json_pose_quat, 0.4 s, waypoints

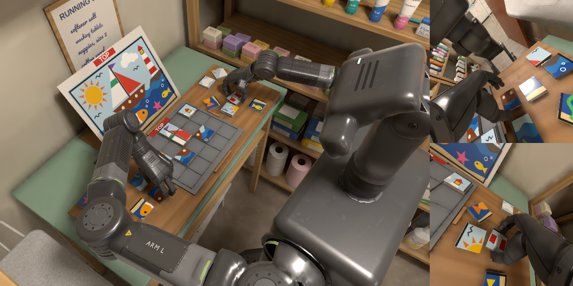R 503 -382 39, 0 0 -100, 100 -5 0, 57, tips 15 11 124, 24 83 126, 7 82 126, -10 40 66, -21 39 60. L 438 87 66, 0 -1 -100, 100 3 0, 59, tips 15 -10 124, 24 -84 126, 6 -84 125, -10 -40 66, -22 -39 60. Base. Camera 17 349 911, 37 -47 -80, -78 -63 1
{"right": {"position": [0.503, -0.382, 0.039], "rotation": [0.000, -0.726, -0.688, 0.000], "gripper": 0.057, "thumb": [0.015, 0.011, 0.124], "index": [0.024, 0.083, 0.126], "middle": [0.007, 0.082, 0.126], "ring": [-0.010, 0.040, 0.066], "little": [-0.021, 0.039, 0.060]}, "left": {"position": [0.438, 0.087, 0.066], "rotation": [0.002, 0.695, 0.719, -0.002], "gripper": 0.059, "thumb": [0.015, -0.010, 0.124], "index": [0.024, -0.084, 0.126], "middle": [0.006, -0.084, 0.125], "ring": [-0.010, -0.040, 0.066], "little": [-0.022, -0.039, 0.060]}, "base": [0.000, 0.000, 0.000]}

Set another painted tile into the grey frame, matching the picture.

{"right": {"position": [0.503, -0.382, 0.035], "gripper": 0.047, "thumb": [0.015, 0.013, 0.124], "index": [0.024, 0.074, 0.126], "middle": [0.007, 0.076, 0.126]}, "left": {"little": [-0.021, -0.039, 0.060]}}
